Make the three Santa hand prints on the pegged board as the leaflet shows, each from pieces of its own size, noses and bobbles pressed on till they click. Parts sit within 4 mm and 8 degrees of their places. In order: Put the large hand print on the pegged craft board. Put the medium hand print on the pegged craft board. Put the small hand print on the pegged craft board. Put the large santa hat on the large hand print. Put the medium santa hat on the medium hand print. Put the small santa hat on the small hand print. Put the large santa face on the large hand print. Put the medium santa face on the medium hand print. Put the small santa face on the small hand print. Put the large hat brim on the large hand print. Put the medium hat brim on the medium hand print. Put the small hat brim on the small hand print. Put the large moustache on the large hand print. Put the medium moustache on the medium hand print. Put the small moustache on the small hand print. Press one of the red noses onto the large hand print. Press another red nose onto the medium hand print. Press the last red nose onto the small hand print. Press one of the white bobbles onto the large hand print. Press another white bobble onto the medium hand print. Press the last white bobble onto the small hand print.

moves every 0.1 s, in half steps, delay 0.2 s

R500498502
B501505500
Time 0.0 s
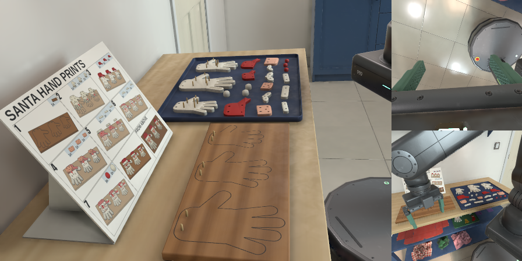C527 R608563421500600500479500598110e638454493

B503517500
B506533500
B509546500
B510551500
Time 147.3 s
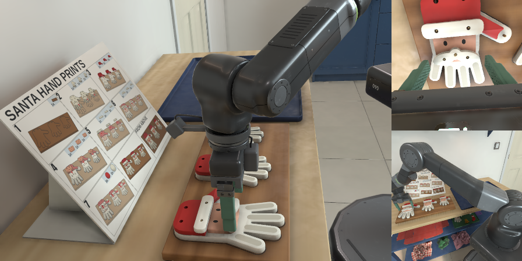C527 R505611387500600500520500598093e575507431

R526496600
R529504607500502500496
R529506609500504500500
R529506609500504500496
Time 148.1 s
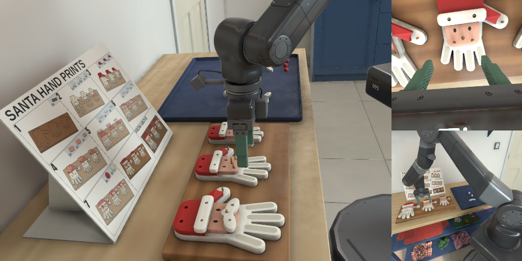C527 R516607428500600500524501597081e579484452

R529506609502504500500
R529506607
R529506607500502500500
R529506607500504500500
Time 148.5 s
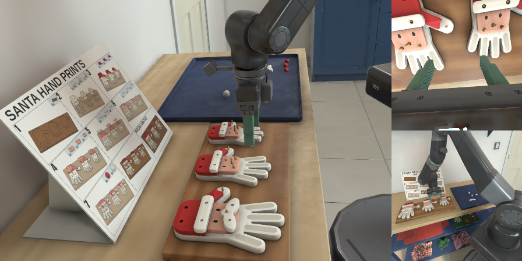C527 R522608451500600500526500596077e580478463

R529506607
R530506607502504500500
R530508607
R529506607502502500500
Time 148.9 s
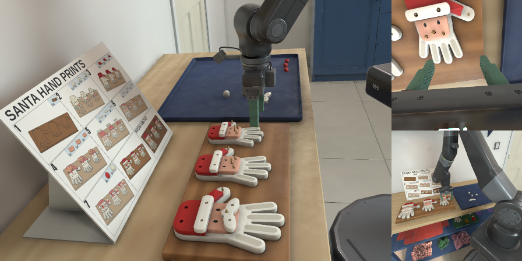C527 R527610471499600499528501596077e579474475

R529506607500504500500
R530508605
R528508605502504500500
R528506605
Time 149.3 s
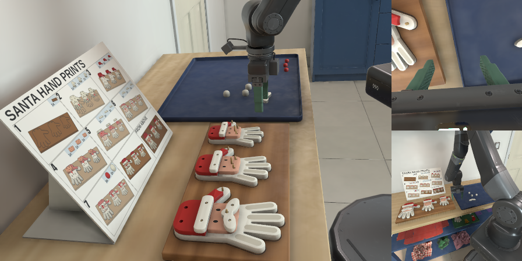C527 R533611495500600500530500595077e578472488

R528508601502502500500
R527512594500504500500
R521516574
R514518549
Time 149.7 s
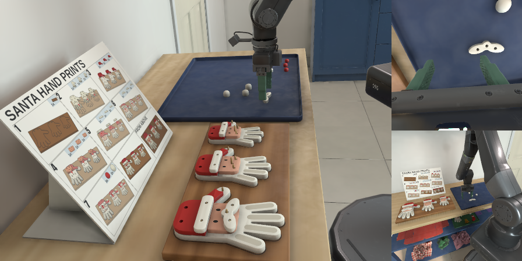C527 R540613518500600500532500595077e578472502

R507514525502500500500
hold
hold
hold
